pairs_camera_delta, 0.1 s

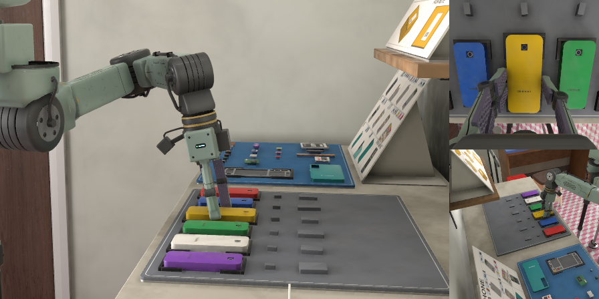R -16 102 1250, 18 97 17, -11 19 -98, 53. Base. Camera 369, 1 -98 -19

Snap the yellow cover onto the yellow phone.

position x=+0 y=+8 z=+1 rotation rx=+0.0 ry=-0.1 rz=+0.5 grip=-6 | base forward=+0 left=+0 turn_left=+0.0
